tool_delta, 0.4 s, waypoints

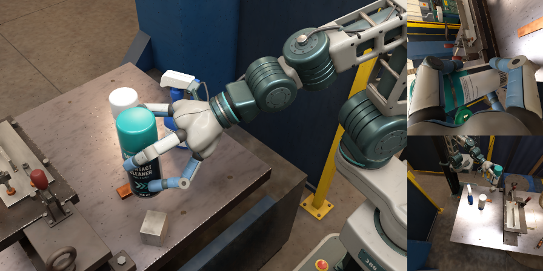R -115 528 452, -85 48 -21, 50 62 -61, 80, tips 0 -47 156, 54 0 157, 0 52 157, -46 0 156. Camera 757, 0 72 69, 100 1 0

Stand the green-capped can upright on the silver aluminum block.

R527560531495495497485t501516497i456507484m508457485r529508491
